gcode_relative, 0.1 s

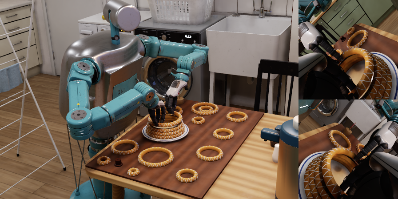R 394 -102 90, 0 8 -100, -3 100 8, 6, tips 15 38 124, 22 58 126, 4 59 126. L 392 36 90, 0 -7 -100, -1 100 -7, 6, tips 15 -41 123, 21 -61 125, 4 -62 125. Base. Camera 1237 -1490 881, -49 78 -39, 86 52 -5

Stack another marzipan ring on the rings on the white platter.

T1 G91 G1 X-1.0 Y0.3 Z-2.0 A0.0 B0.0 C0.0 S0.0
T2 G91 G1 X-1.0 Y0.3 Z-3.0 A0.0 B0.0 C0.0 S0.0
